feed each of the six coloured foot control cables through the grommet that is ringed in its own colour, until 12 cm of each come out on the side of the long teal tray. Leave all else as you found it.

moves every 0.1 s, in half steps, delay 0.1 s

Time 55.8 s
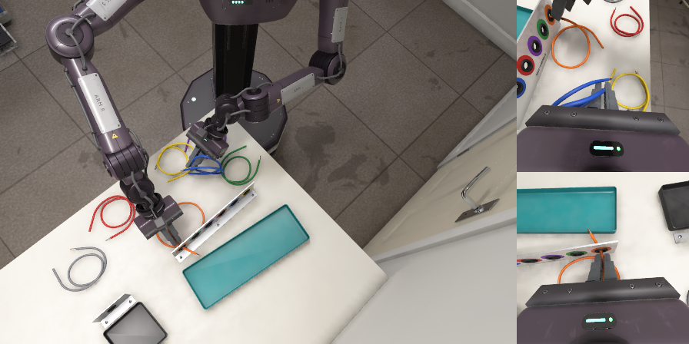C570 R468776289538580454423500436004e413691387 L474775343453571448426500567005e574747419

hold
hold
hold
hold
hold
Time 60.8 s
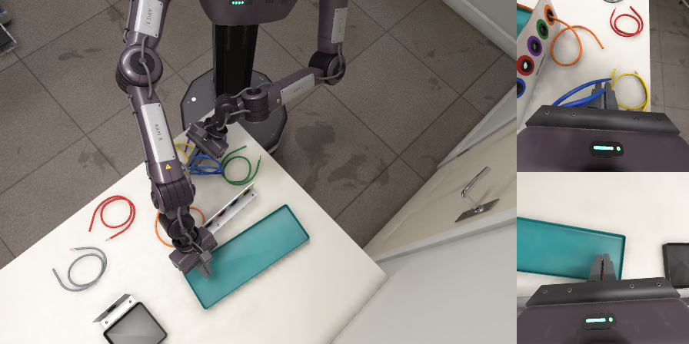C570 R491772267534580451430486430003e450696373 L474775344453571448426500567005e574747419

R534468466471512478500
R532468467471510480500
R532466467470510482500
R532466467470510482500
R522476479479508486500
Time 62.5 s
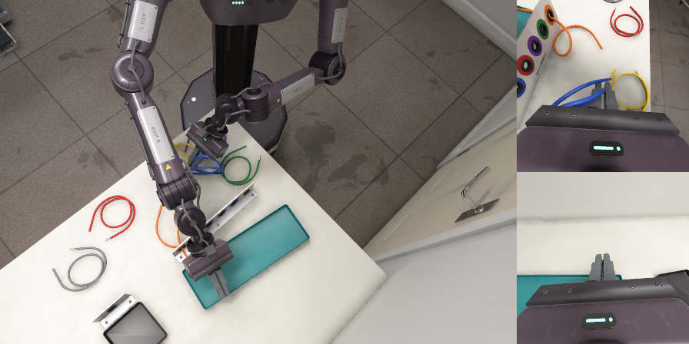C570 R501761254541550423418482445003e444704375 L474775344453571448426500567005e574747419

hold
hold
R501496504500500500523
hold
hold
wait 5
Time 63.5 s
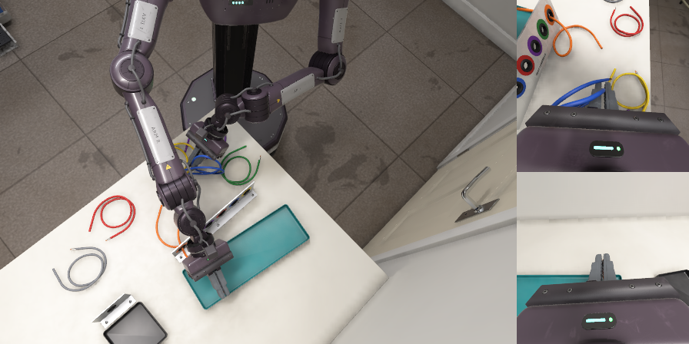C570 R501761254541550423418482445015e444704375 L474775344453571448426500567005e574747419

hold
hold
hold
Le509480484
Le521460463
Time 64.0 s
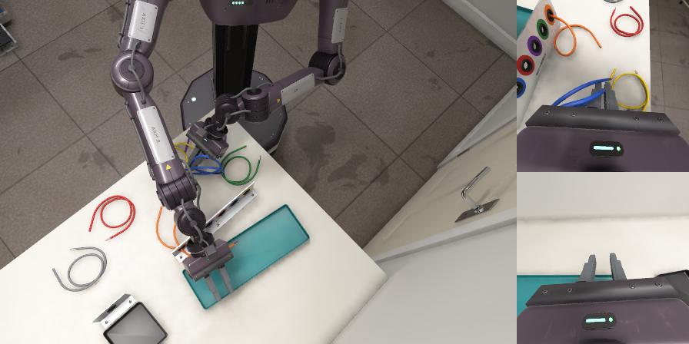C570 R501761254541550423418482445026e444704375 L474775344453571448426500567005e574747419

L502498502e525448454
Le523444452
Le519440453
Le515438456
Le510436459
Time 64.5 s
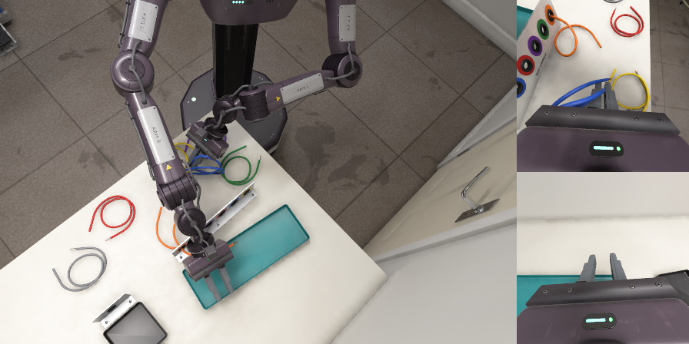C570 R501761254541550423418482445026e445704375 L474775343453571447426501567005e581730405

Le506432462
Le500430463
Le495428466
Le490428471
Le482426475
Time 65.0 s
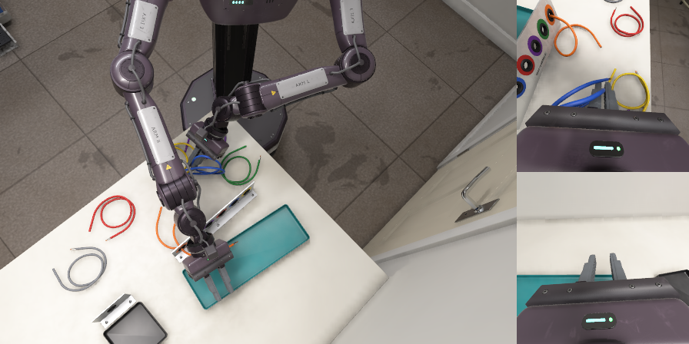C570 R501761254541550423418482445026e444703375 L474775343453571447426500567005e581711396

R489490517505500493500 L509480496502494500500e486438483
R471478535515498483500 L519450484505486497500e490458490
R453468549521494483500 L524432477507482492500e488468492
R443472559523488493500 L523430475509480492500e482464492
R438480564521484504500 L525428474509480494500e480468494
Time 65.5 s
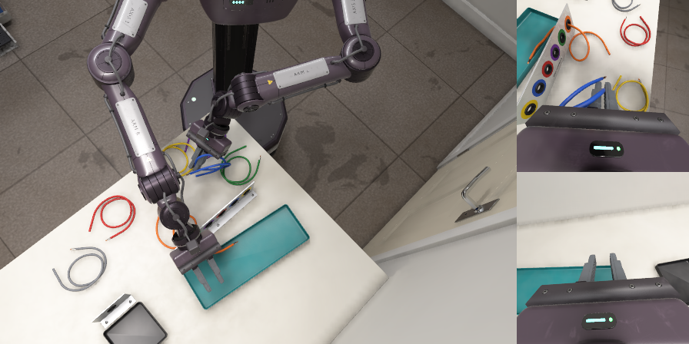C570 R494757262548554430419496442026e433700377 L478764339461574446419500559005e579700393

R438486564521482510500 L527428474509480494500e478468494
R440490562519480514500 L521448483516464509500e479488496
R439488560518480517500 L511476494524440536500e490524502
R437488560518480517500 L504496501529424551500e497546505
R438488562518478517500 L502500502530420555500
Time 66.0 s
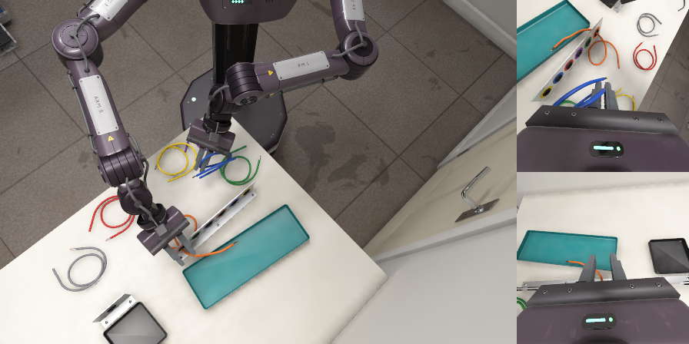C570 R474753279551571452431499427026e416688385 L482752334470579446405474514005e575699392

R436488563516478517500 L500500502530418555500e493538506
R436488563516480519500 L501500504530418555500
R453490547511486514500 L501498504530420553500
R480494523506494507500 L502498502530420553500
L502498502530420555500
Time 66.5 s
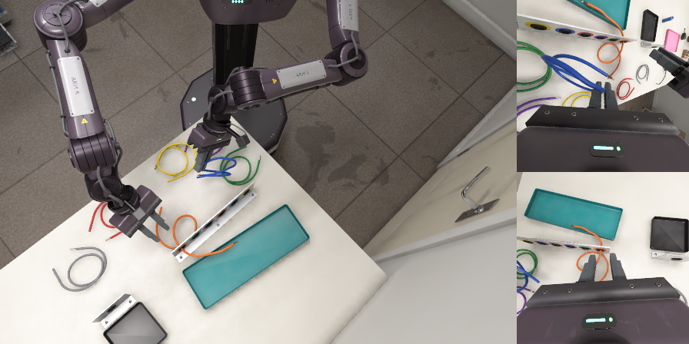C570 R461751291547582466442500418026e411682389 L482752334471579446449439439005e573711395

L502498502530420555500
L503498503530418555500
L501498504530418555500
L501498504530420555500
L500498502530420555500
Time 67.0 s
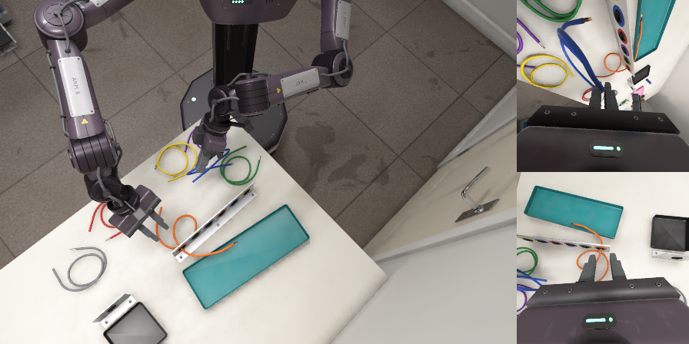C570 R461751291547582467442500418026e411682388 L482752334470579446530455416005e569722399

L500500502530420555500
L503498503530418555500
L508522498521440541500
L517560486508474517500
L526584478501496504500
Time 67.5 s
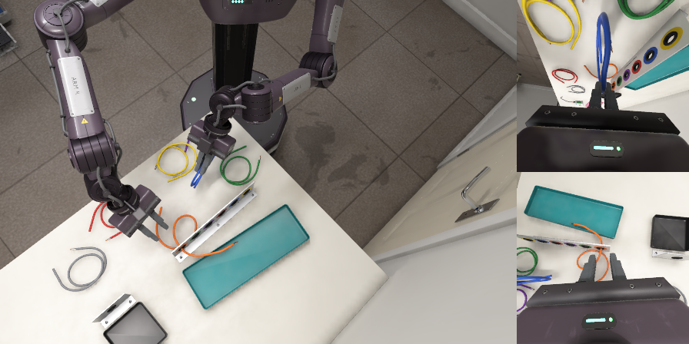C570 R461751291547582467442500418026e411682388 L483756333470579446587499451005e563734407

L528588478
L524582481
L519572486
L516560488500500500500
L512552491
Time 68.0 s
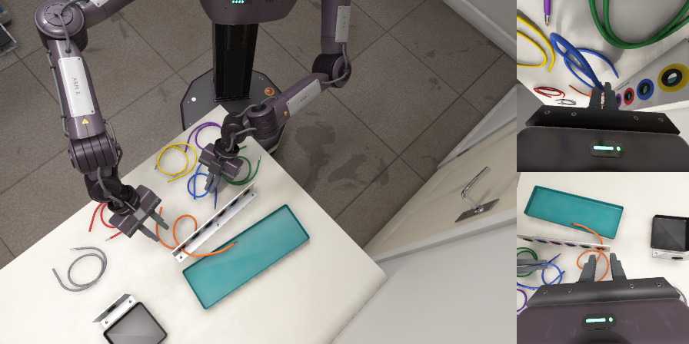C570 R461751291547582467442500418026e411682388 L489779327470579447587500451005e574737409

L511536494
L506514499
hold
hold
hold
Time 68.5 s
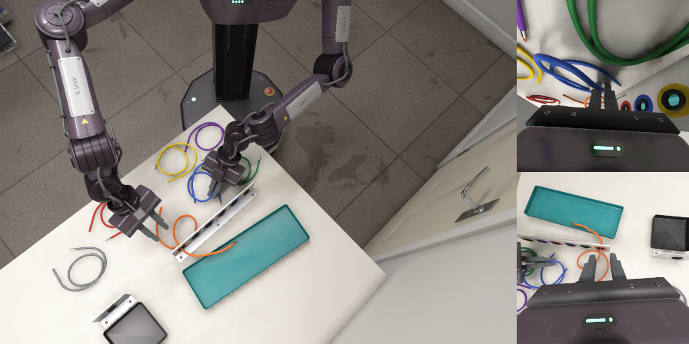C570 R461751291547582467442500418026e411682388 L490785326470579447587500451005e575738410

hold
hold
R502498502
hold
hold
L501492504
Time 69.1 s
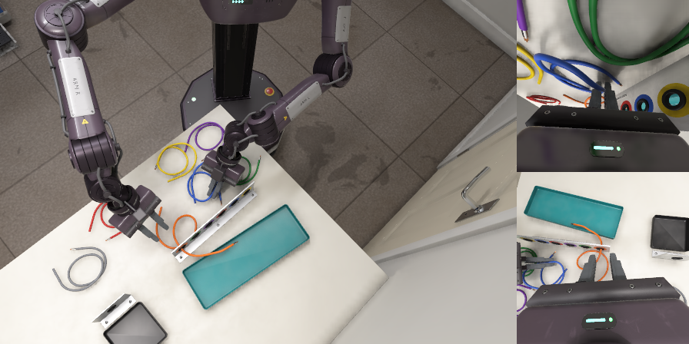C570 R461751291547582467442500418026e412682388 L490785326470579447587500451005e575738410

L490456512
L478418521
L472398524e466486485
L472398524
L474398522
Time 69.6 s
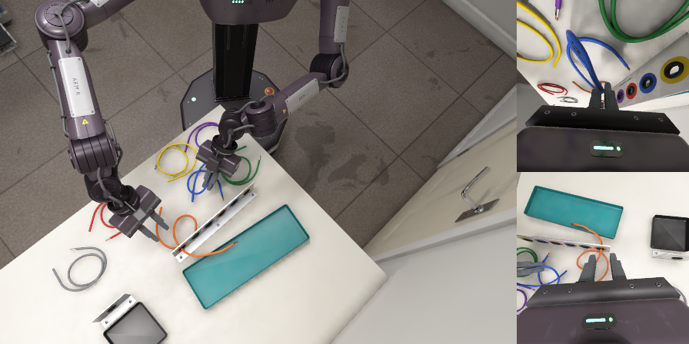C570 R461751291547582467442500418026e411682388 L485768330470579446587500451005e569736408

L476404519497506497500
L484440514487534476500
L495478507476564456500
L502496502470578447500
L504498501470580445500
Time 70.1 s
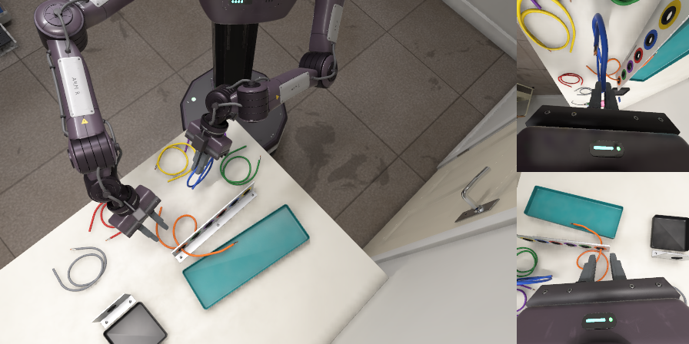C570 R461751291547582467442500418026e412682388 L480752333470579446564475427005e565727402

L505498503470580445500
L501498504470580445500
L501498504470580445500
L503498503470582445500
L502498502470582447500
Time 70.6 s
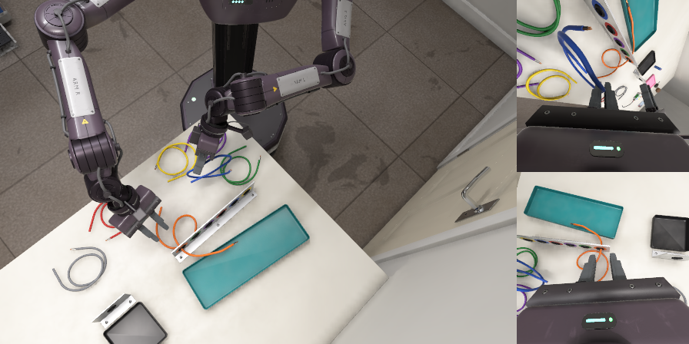C570 R461751291547582467442500418026e411682388 L481752333471579446476439424005e571713395

L502498502470580447500
L503498503470580445500
L501496504468582445500
L501496504468580445500
L503498503470580445500
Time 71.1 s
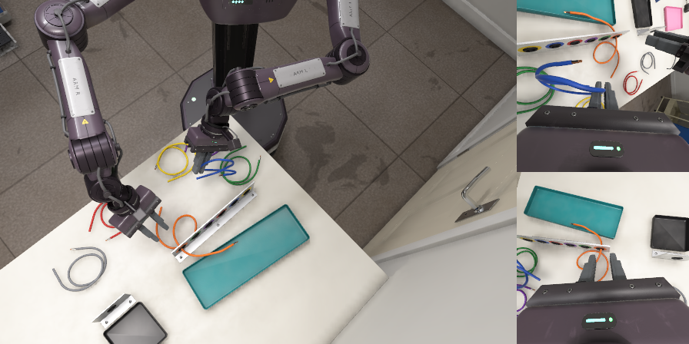C570 R461751291547582467442500418026e412682388 L481752333470579446410458489005e573700392

L502498502470580445500
L500500500469574451500
L494510493472538473500
L491522486473498500500
L488528482471482510500
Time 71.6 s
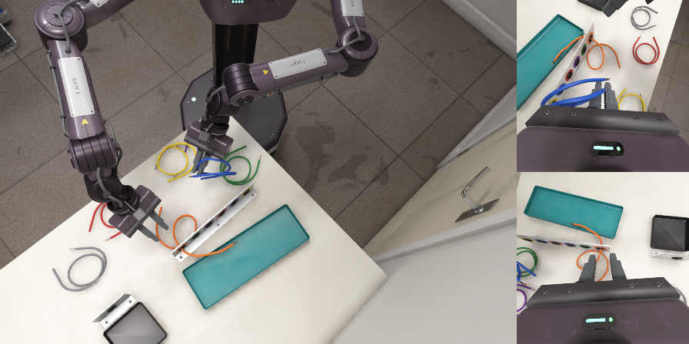C570 R461751291547582467442500418026e412682388 L480753332470576443411499545005e573692391

L488528482470480512500
L490528482472480512500
L492528481471478510500
L490530482469478509500
L490534484471480508500
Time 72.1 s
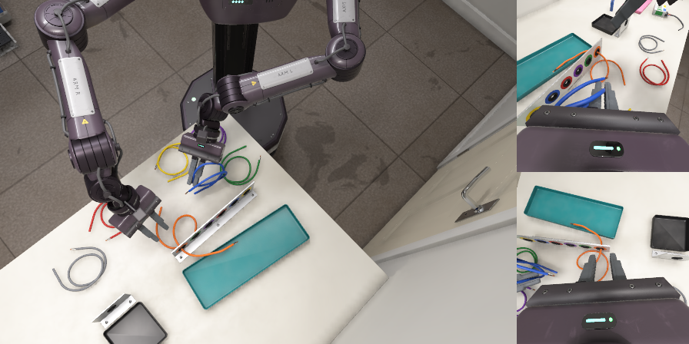C570 R461751291547582467442500418026e412682388 L477763325478553418403500526005e566700392

L492540483473484506500
L495546485477488505500
L498546488482490504500
L498540492488494502500e463540516
L500522498492498500500
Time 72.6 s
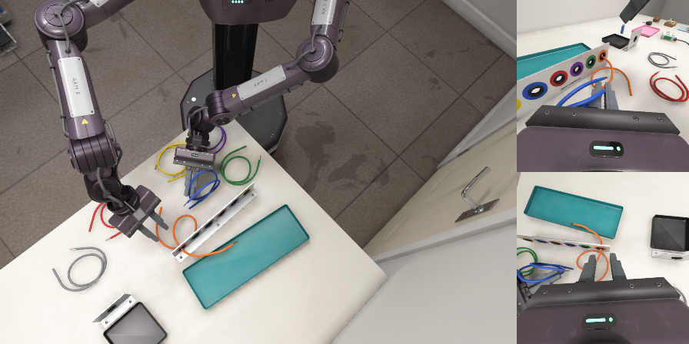C570 R461751291547582467442500418026e412682388 L474775321488533406401500513005e553708395

hold
hold
hold
L500500502
hold
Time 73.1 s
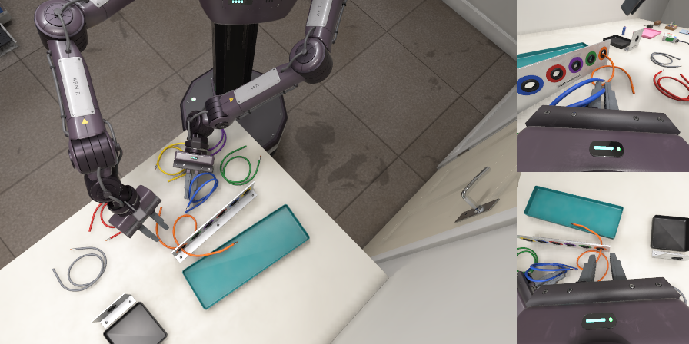C570 R461751291547582467442500418026e412682388 L474777320488531406401501512005e552709396

L509496496
L523492485500504500500e523498495
L529498484500506500500e527500494
L527508492500504500521
L516510501
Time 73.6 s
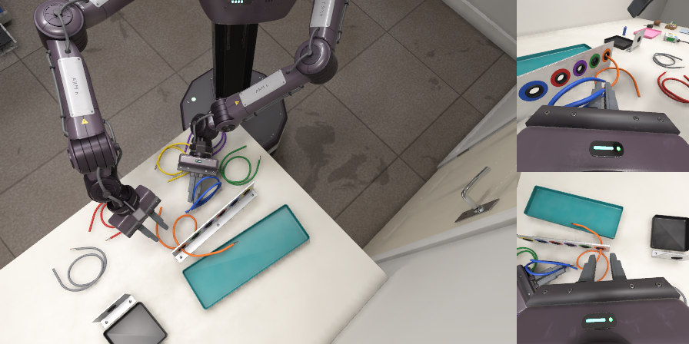C570 R461751291547582467442500418026e412682388 L478777318486531406401501515005e556708395

hold
hold
hold
hold
hold
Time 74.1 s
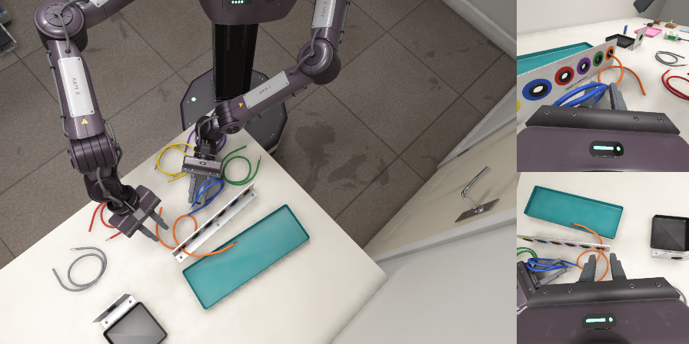C570 R461751291547582467442500418026e412682388 L480778317486531406401501515026e557708394

L502502510508502500500
L505504522524506497500
L506506529534508495500
L507504531535508493500
L507506531535508493500
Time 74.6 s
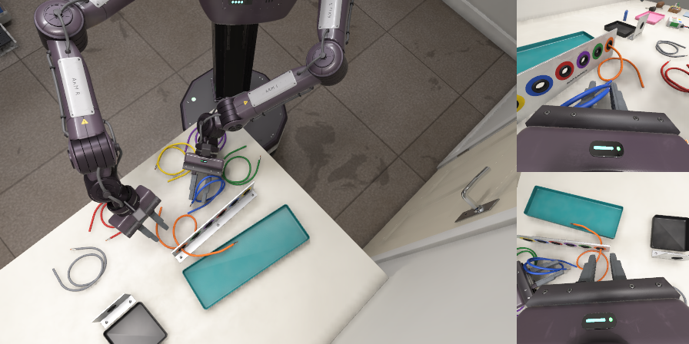C570 R461751291547582467442500418026e412682388 L480780322483548414402500520026e565709394

L507506533537508492500
L507504542533510491500
L509504551527514492500
L513500561521518493500
L516498566515520495500
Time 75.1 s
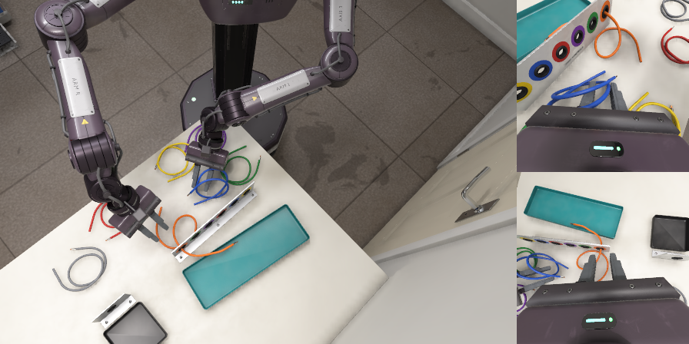C570 R461751291547582467442500418026e412682388 L482781333479573434405500530026e572711395

L517496570509520496500
L517492570509522496500
L522476565507526496500
L530454557504530499500
L527458541500524500500
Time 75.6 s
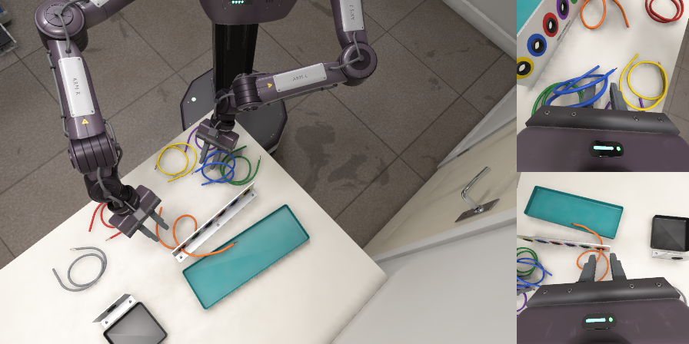C570 R461751291547582467442500418026e412682388 L487777351469579447414500551026e587707396

L514478519
hold
hold
hold
hold
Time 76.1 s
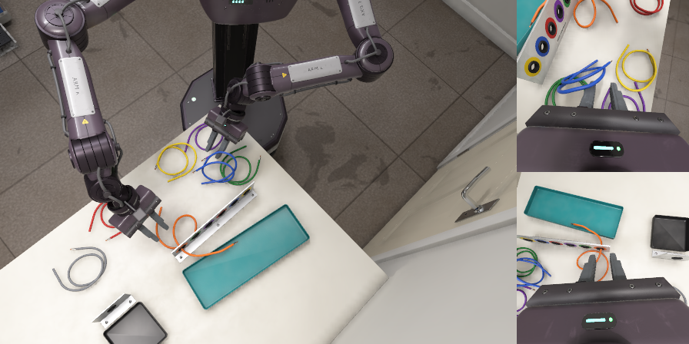C570 R461751291547582467442500418026e412682388 L490773355465579449418500558026e590706396

L505494505
L517470523
L531448540500502500500
L535448540502510500500
L533458530502520500496
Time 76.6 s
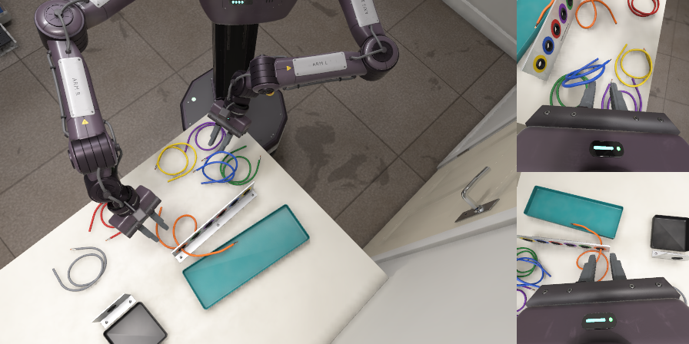C570 R461751291547582467442500418026e412682388 L494766360464579450419500559026e596702398

L528476517502530498500
L522488506502536498494
L517492503503538497500
L517494503503536497500
L511496502502522500500
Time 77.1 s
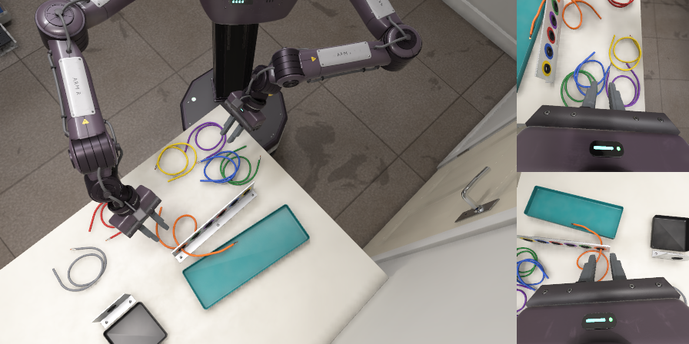C570 R461751291547582467442500418026e412682388 L500761363453581465441500581020e607698403

hold
L502498502
hold
hold
hold
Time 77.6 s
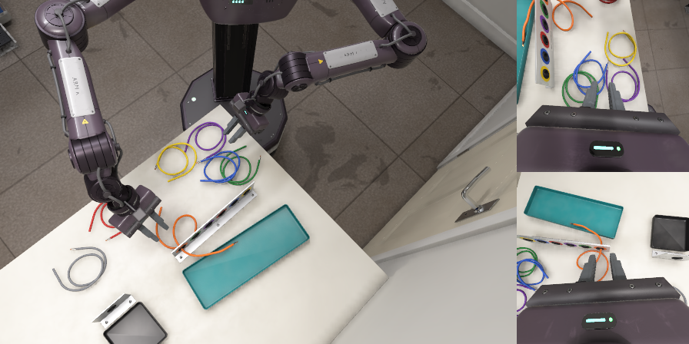C570 R461751291547582467442500418026e412682388 L501761363450581468446500584020e608698403

L510520471500490498503
L518542439500480498507
L520550428500476498500
L520550430502478500508
L510554443500484500500
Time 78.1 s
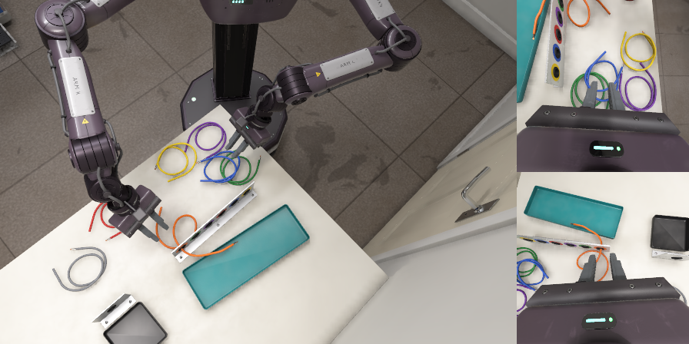C570 R461751291547582467442500418026e412682388 L504768352456582463436500577020e605701402

L498560460500490500500
L495554478500494500500e474520491
L499540496
L502520502
L503506503
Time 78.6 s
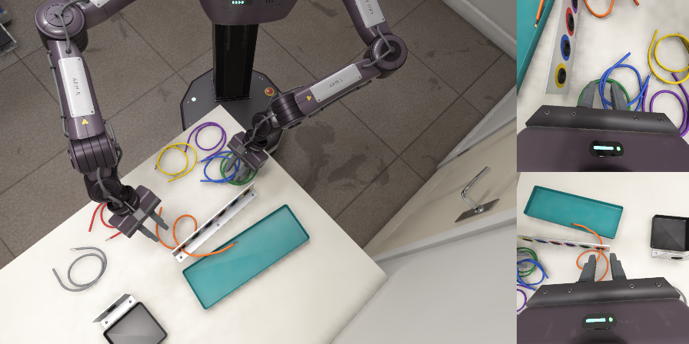C570 R461751291547582467442500418026e411682388 L504783341459582460429500571028e599707400

hold
L500498502498500500479
hold
hold
L503498503
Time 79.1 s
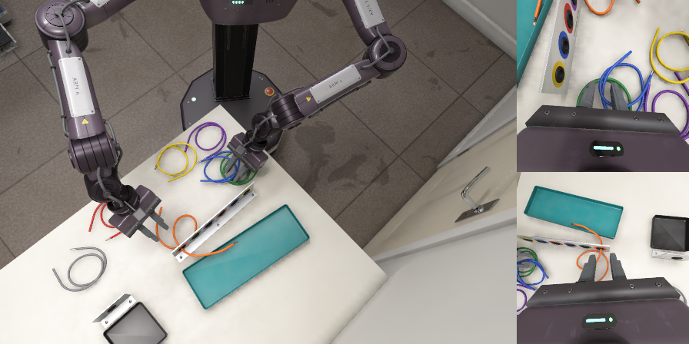C570 R461751291547582467442500418026e411682388 L504784341459582459429500571028e599707401

hold
hold
hold
L500498502500500500497
hold
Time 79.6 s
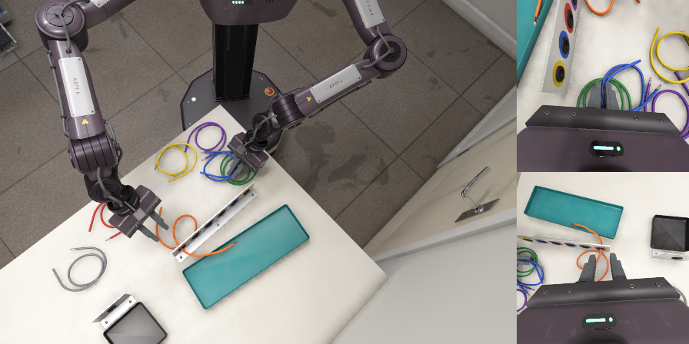C570 R461751291547582467442500418026e411682388 L504784342459582459429500571005e599707401

hold
hold
L497474497500492500500
L494450491500482500508
L491454488500474498500
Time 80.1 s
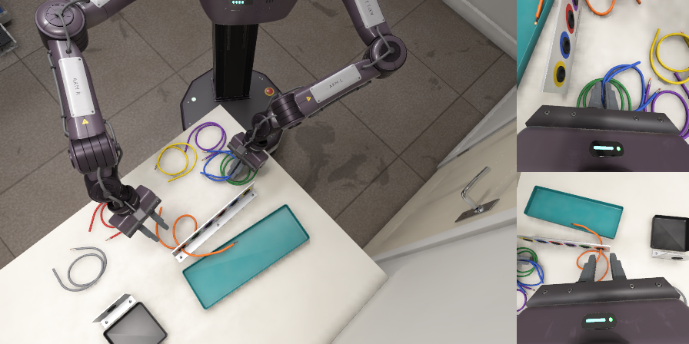C570 R461751291547582467442500418026e411682388 L504782341460582458428500569005e599707400

L489472486500468498500
L488486484500464500500
L491496486502464500500
L491500486502466500500
L491502486500466498500
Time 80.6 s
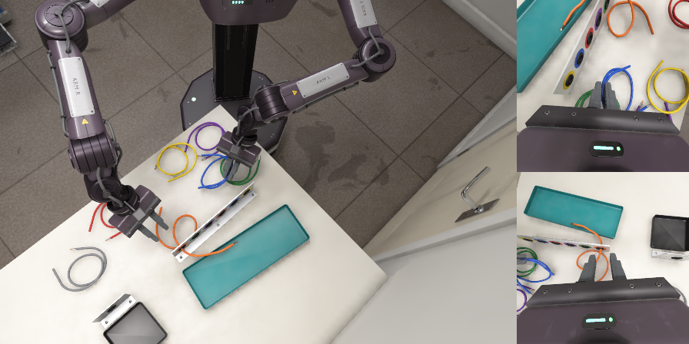C570 R461751291547582467442500418026e411682388 L501775337475582449411500545006e590706396

L491506488500466498500
L492508490500466500500
L494516489502466500500
L496526489502466500500
L496534491502464500500
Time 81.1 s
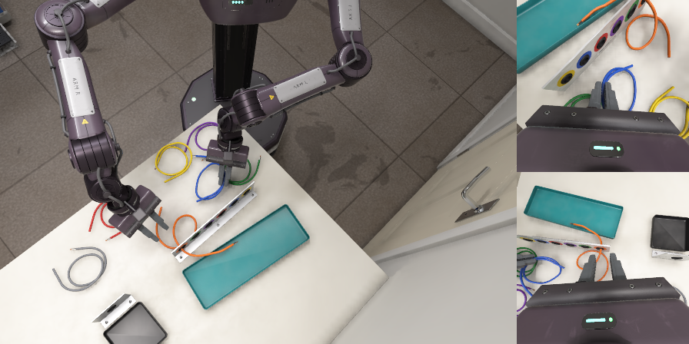C570 R461751291547582467442500418026e411682388 L498779332494583445401500510006e572711394

L497536495500468500500
L498522498500480500500
hold
L503498503
hold
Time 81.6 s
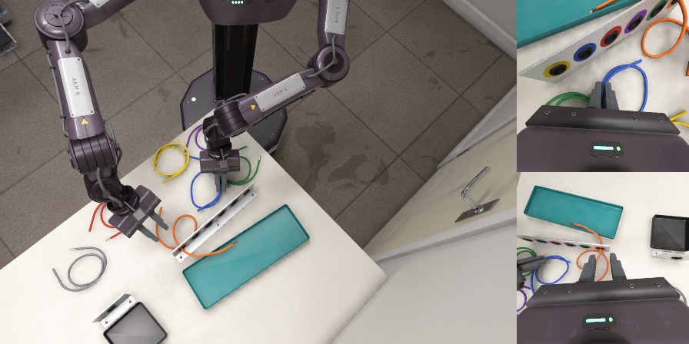C570 R461751291547582467442500418026e411682388 L497785330505584446400501491006e564714395

hold
hold
L503496497511504502500
L506494491521508502500
L508494488525510501500
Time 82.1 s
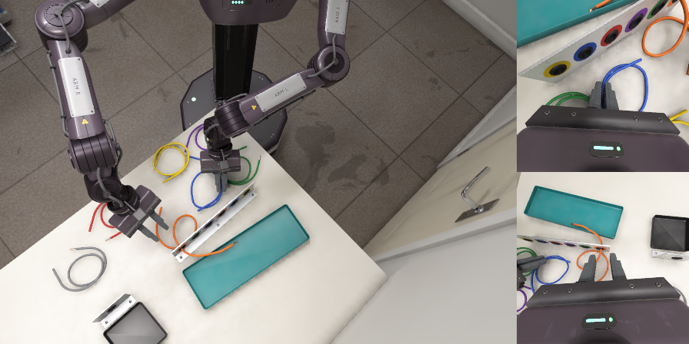C570 R461751291547582467442500418026e412682388 L498785330504587450400500493006e563712395

L508494490525508501500
L508492490523508501500
L507494492523508501500
L505494497515506501500
hold
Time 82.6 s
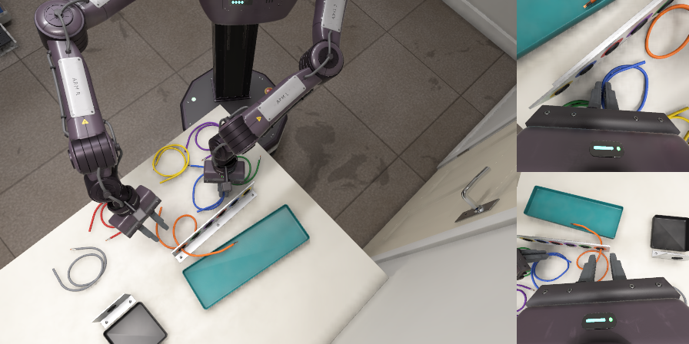C570 R461751291547582467442500418026e411682388 L499784326500595469400500501006e557708394

hold
hold
hold
hold
L503500505
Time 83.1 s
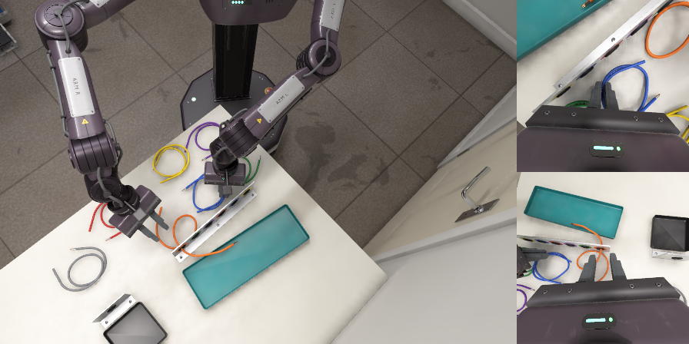C570 R461751291547582467442500418026e411682388 L499784326499596471400500502006e556707394

hold
L503498505
hold
hold
L501498504500500500520
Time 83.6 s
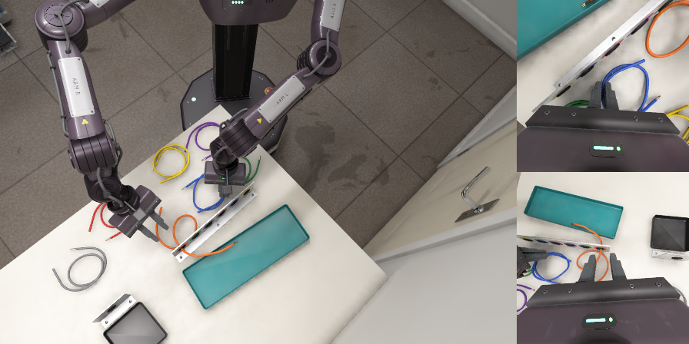C570 R461751291547582467442500418026e411682388 L499784326499596471400500502006e556707394

hold
hold
hold
hold
hold
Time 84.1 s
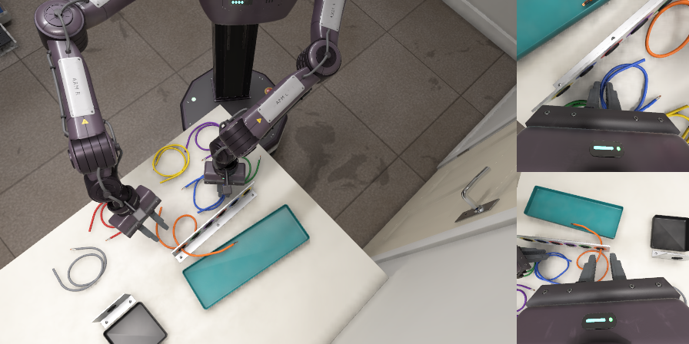C570 R461751291547582467442500418026e411682388 L499784326499596471400500502018e556707394

L503492505
L504464511
L507434521
L512420530498504500500e532466489
R504498509500496500500 L518422537494508499504e551458489
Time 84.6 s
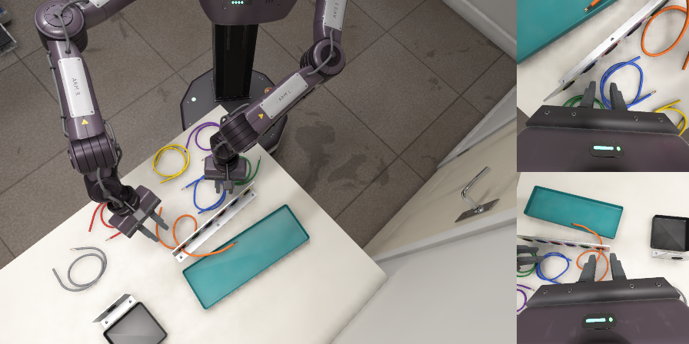C570 R461751291547582467442500418026e411682388 L500774329499596471400500503026e562703393

R520504535500484500500 L535438548490516500500e578468494
R537510560500472500497 L547454556486526501507e600470501
R546512570500468502500 L553464558484530501500e610456509
R546510574500466502500 L554470560484530503503e610446518
R542512575500466500500 L554472562485530505500e606444529
